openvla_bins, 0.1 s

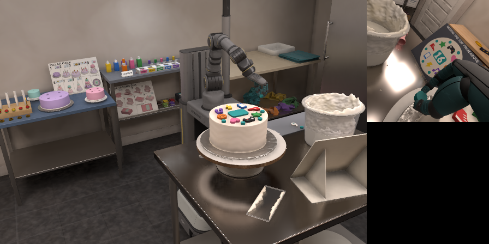R 372 -130 1667, 18 83 53, 71 27 -65, 7, tips 13 25 104, 14 52 105, 6 37 53. Base. Camera 895, -4 -91 -42

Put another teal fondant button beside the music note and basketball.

109 131 117 129 139 133 0 128 128 128 128 128 128 128 128 128 128 128 128
